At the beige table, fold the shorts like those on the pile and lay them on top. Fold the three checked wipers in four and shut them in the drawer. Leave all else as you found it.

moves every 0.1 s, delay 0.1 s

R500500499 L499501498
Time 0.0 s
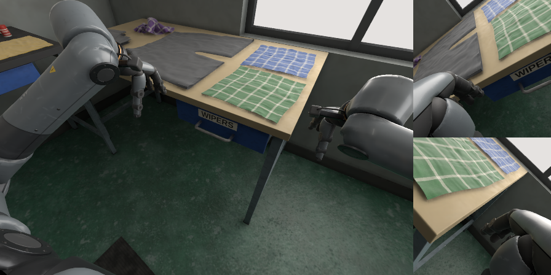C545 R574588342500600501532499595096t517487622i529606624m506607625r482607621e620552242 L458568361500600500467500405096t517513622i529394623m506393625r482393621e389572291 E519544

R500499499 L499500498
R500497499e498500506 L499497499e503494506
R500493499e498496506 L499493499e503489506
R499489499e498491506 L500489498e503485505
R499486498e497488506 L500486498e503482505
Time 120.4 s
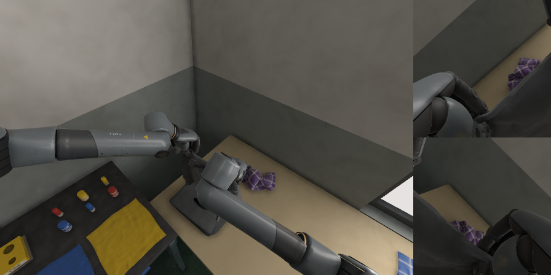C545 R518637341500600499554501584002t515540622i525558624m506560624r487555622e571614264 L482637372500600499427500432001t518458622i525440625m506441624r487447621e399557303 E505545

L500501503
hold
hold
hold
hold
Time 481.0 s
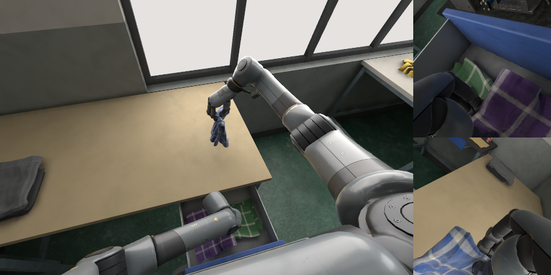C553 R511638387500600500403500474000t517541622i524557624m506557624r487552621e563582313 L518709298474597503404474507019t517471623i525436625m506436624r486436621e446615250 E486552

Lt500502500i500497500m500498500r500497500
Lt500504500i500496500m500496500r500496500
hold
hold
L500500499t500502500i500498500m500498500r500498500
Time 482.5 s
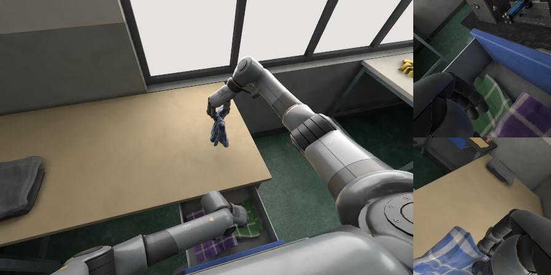C553 R511638387500600500403500474000t517541622i524557624m506557624r487552621e563582313 L525700298490599500401490496042t516483624i526424625m506424624r485423621e440615250 E486552

L482464496500492496500t501504500i500496500m500496500r500496500
L475461495500492496500t500502500i500498500m500498500r500498500
L470462494500492496500t500505500i500496500m500496500r500496500
L468467494500493496500t500502500i500498500m500498500r500498500
L468474494500494498500t500503500i500497500m500497500r500497500
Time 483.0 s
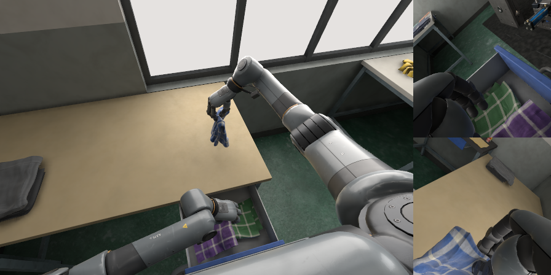C553 R511638387500600499403500474000t517541622i524557624m506557624r487552621e563582313 L513680296498600501402499482053t517488624i527419625m506418624r484419621e422615240 E486552

L468480494500495500500
L466484494500496500500
L463486494500496500500t500501500i500499500
L461487494500496500500
L460488494499496501500
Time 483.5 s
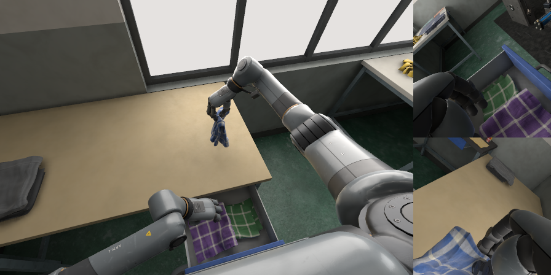C553 R511638387500600499403500474000t517541622i524557624m506557624r487552621e563582313 L494669294500600501404501473057t517490624i527417625m506416624r484417621e405610230 E486552

L460490495499496501500
L459491495500496500500
L460491496500496500500
L460491497500495501500
L460491498500494501500
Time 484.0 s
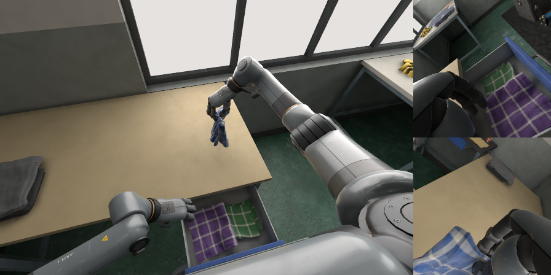C553 R511638387500600499403500474000t517541622i524557624m506557624r487552621e563582313 L473663292500600501406500466057t517490624i527417625m506416624r484417621e390598220 E486552

L459492497499494500500
L459493498500494500500
L458494499500494500500
L457494500500494500500
L460495500500495501500e489475500
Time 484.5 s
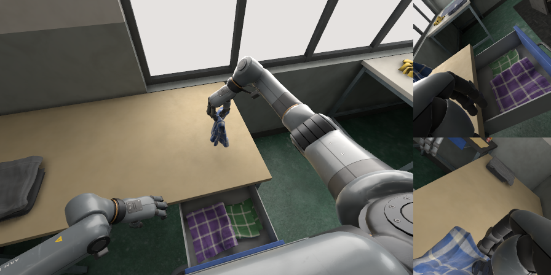C553 R511638387500600499403500474000t517541622i524557624m506557624r487552621e563582313 L450658292500600501411501455057t517490624i527417625m506416624r484417621e379582212 E486552

L475497500500497501500e495489503
Le499501506
R501499496
hold
L500501498
